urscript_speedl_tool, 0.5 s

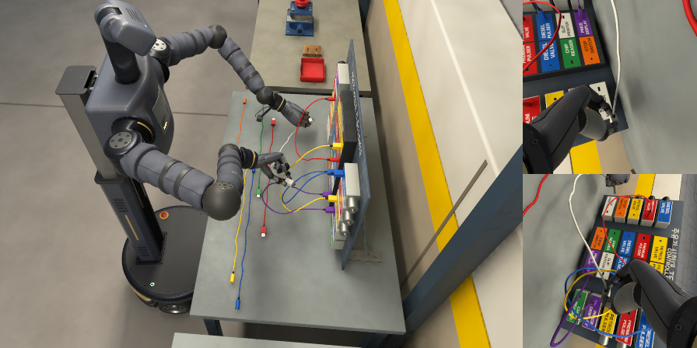R 82 1061 822, 67 57 -48, 58 0 81, 6, tips 15 32 124, 15 60 125, 7 45 63, -10 43 56, -22 41 51. L 195 1193 1241, 73 57 37, -45 0 89, 6, tips 15 -32 124, 16 -60 125, 7 -45 63, -10 -42 56, -22 -41 51. Base. Camera 1260, 0 78 62, 100 0 0

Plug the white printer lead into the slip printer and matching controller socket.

speedl(in_tool([-0.010, 0.052, 0.185, -0.49, 0.01, -0.37]), a=5) # right
rq_move(255) # right
set_thumb([0.000, 0.000, 0.000]) # right
set_index([0.000, 0.000, 0.000]) # right
set_middle([0.000, 0.000, 0.000]) # right
set_ring([0.000, 0.000, 0.000]) # right
set_little([0.000, 0.000, 0.000]) # right
speedl(in_tool([-0.007, -0.120, -0.009, 0.50, 0.00, 0.35]), a=5) # left
rq_move(255) # left
set_thumb([0.000, 0.000, 0.000]) # left
set_index([0.000, 0.000, 0.000]) # left
set_middle([0.000, 0.000, 0.000]) # left
set_ring([0.000, 0.000, 0.000]) # left
set_little([0.000, 0.000, 0.000]) # left
set_base([0.000, 0.000, 0.000])
